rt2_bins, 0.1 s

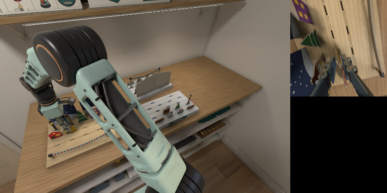R 514 278 76, 0 0 -100, -100 1 0, 18. Base. Head -27 43. Camera -6 97 637, 66 -33 -68, -45 -89 0

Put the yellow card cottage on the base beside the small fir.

0 128 128 128 128 128 128 255 128 128 128 128 128
